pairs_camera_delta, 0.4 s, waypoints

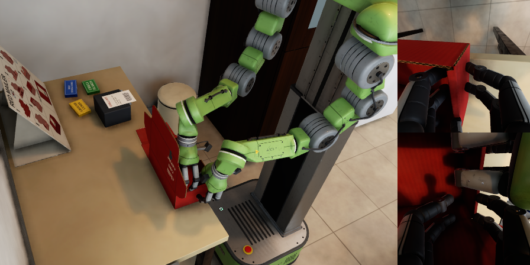R -53 165 1218, -11 90 43, 50 42 -76, 33, tips 18 -23 147, 18 26 147, -18 23 146, -18 -23 146. L 13 201 1259, -34 56 76, 37 82 -44, 3, tips 19 8 142, 18 -12 142, -18 -11 143, -18 8 142. Base. Camera 1062, 11 -71 -70

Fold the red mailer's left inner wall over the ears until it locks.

R: position x=-3 y=-5 z=+1 rotation rx=+0.4 ry=-0.1 rz=+0.2 grip=-16 index index_x=+0 index_y=-10 index_z=-2 middle middle_x=+0 middle_y=+0 middle_z=+0 ring ring_x=+0 ring_y=-1 ring_z=+0 | L: position x=-1 y=+6 z=+9 rotation rx=+0.4 ry=+0.3 rz=-0.4 grip=-3 thumb thumb_x=+0 thumb_y=-16 thumb_z=-8 index index_x=+0 index_y=+24 index_z=-12 middle middle_x=+0 middle_y=+27 middle_z=-15 ring ring_x=+0 ring_y=-25 ring_z=-14 | base forward=+0 left=+0 turn_left=+0.0
